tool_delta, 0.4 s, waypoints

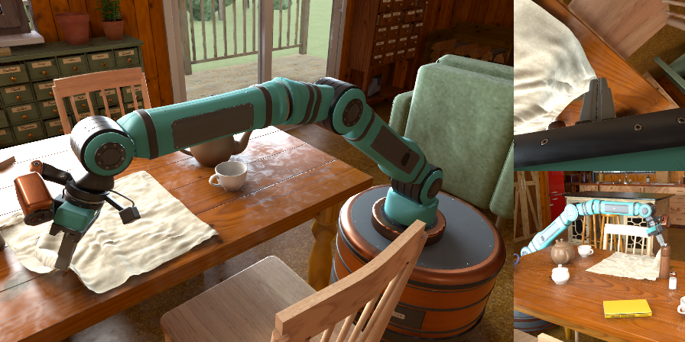R -340 472 507, -39 88 -27, 10 -25 -96, 0. Camera 1331, 0 49 87, 100 0 0

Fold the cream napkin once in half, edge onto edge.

R518481446512511537500
